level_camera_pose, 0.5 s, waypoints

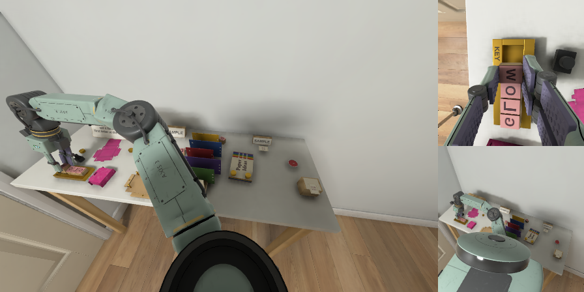R -600 448 346, -28 95 -13, 12 17 98, 27. Base. Camera 502, 0 71 70, 100 0 0
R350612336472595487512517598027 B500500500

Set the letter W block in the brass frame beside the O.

R350614336473596496512508599000
